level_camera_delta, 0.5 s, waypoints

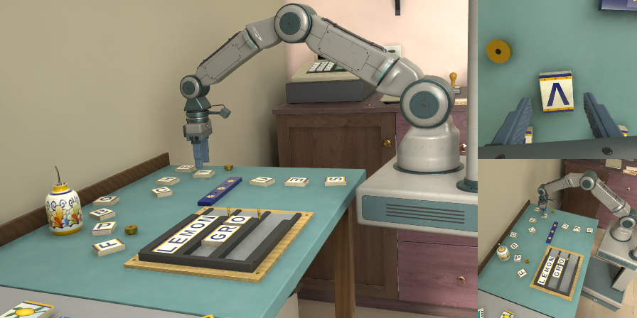R -138 351 1540, 0 100 0, -23 0 -97, 60. Base. Camera 398, -2 22 97, 100 8 0

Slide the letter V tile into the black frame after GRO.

R500533500501500500500 B500500500
